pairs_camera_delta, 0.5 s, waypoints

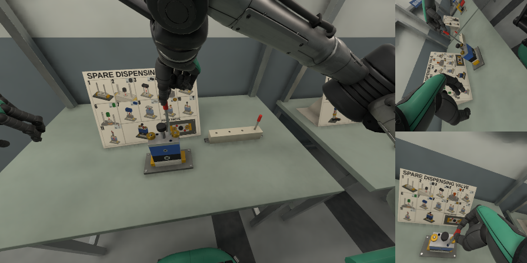R -76 -81 318, -32 65 69, 14 -69 71, 1, tips 16 35 124, 17 57 125, 6 45 63, -10 43 56, -22 42 51. L -401 16 298, -17 52 84, -87 32 -38, 39, tips 16 -20 124, 24 -74 126, 6 -74 125, -10 -40 66, -22 -39 59. Base. Head -8 35. Camera 454, 2 -72 -69

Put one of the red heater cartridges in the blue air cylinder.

R: position x=-2 y=+12 z=+10 rotation rx=-0.1 ry=-0.2 rz=+0.1 grip=-1 thumb thumb_x=+2 thumb_y=+15 thumb_z=-5 index index_x=+2 index_y=-14 index_z=-5 middle middle_x=+0 middle_y=+0 middle_z=+0 ring ring_x=+0 ring_y=-1 ring_z=+0 little little_x=+0 little_y=+0 little_z=+0 | L: position x=+1 y=+0 z=+0 grip=-1 middle middle_x=+0 middle_y=+0 middle_z=+0 little little_x=+0 little_y=+1 little_z=+0 | base forward=+0 left=+0 turn_left=+0.0
